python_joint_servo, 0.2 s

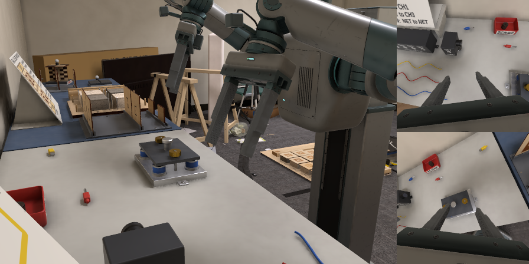R joints 127 24 -102 117 -81 68 119, 548 -6 209, 38 19 -91, -37 -87 -33, 80. L joints 95 66 -70 123 -102 102 70, 572 399 170, 45 15 -88, 30 -95 0, 80. Torso joints 555. Base. Camera 842 933 371, -35 -89 -29, -93 37 -1
right.servo_j([2.225, 0.425, -1.785, 2.047, -1.417, 1.184, 2.072])
right.gripper.move(0.080)
left.servo_j([1.662, 1.152, -1.219, 2.153, -1.782, 1.776, 1.229])
left.gripper.move(0.080)
torso.move(0.555)
base.move(0.000, 0.000, 0.000)

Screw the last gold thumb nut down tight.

finish()
